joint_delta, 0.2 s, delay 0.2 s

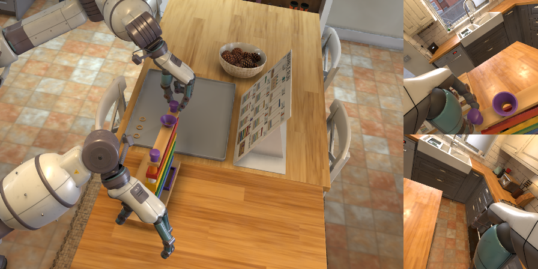R joints 143 65 -73 87 67 -98 43, 777 -553 287, 0 0 -100, 87 -50 0, 119, tips 21 -14 152, 30 130 154, 6 130 155. L joints 153 22 -87 85 82 -86 59, 817 -44 304, 0 0 -100, -100 8 0, 4, tips 9 -41 153, 37 -76 156, 9 -56 87. Torso joints 284. Base. Camera 816 -1384 1345, 6 75 -65, 99 3 12

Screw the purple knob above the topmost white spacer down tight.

Rt500500500 L500501500502501500500499t492501500i506503499m500500500 B500500500
